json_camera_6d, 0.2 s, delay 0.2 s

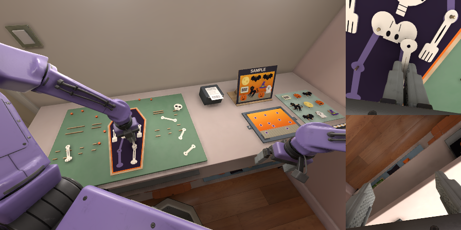R 390 194 503, 0 64 77, -96 -22 18, 94. L -200 116 629, 1 65 76, 92 -31 25, 9. Base. Head 16 50. Camera 1409, 0 -64 -77
{"right": {"position": [0.390, 0.194, 0.503], "rotation": [-0.282, 0.738, -0.613, -0.959, -0.218, 0.180], "gripper": 0.094}, "left": {"position": [-0.200, 0.116, 0.629], "rotation": [-0.399, -0.698, 0.594, 0.917, -0.311, 0.251], "gripper": 0.009}, "base": [0.000, 0.000, 0.000], "head": [0.286, 0.877]}

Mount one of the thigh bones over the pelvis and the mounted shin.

{"right": {"position": [0.391, 0.194, 0.503], "rotation": [-0.282, 0.738, -0.613, -0.959, -0.218, 0.180], "gripper": 0.094}, "left": {"position": [-0.205, 0.117, 0.633], "rotation": [-0.413, -0.694, 0.589, 0.911, -0.321, 0.261], "gripper": 0.000}, "base": [0.000, 0.000, 0.000], "head": [0.286, 0.877]}
